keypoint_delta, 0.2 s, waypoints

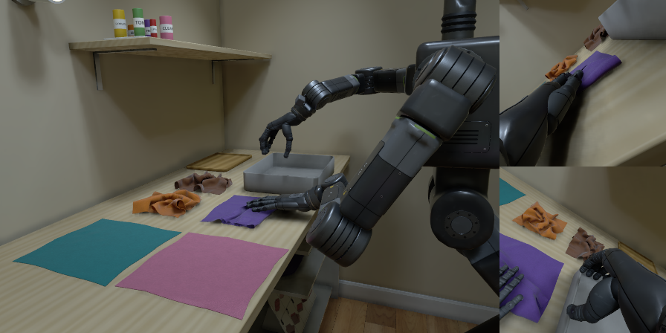R 78 239 1168, -14 99 -9, -90 -9 42, 60, tips 15 9 125, 21 84 126, 4 84 125, -12 85 121, -28 87 110. L 76 432 1023, -37 91 17, 83 41 -38, 29, tips 56 -104 74, 27 -143 97, 4 -154 102, -18 -145 97, -40 -122 87. Base. Camera 1191, 0 24 97, 100 2 0

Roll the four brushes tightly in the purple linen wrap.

R500500500496500502504500498t500500500i500500500m500499500r500500500l500500500 L500500500500500500500501500t500500500i500500500m500500500r500500500l499499497 B500500500
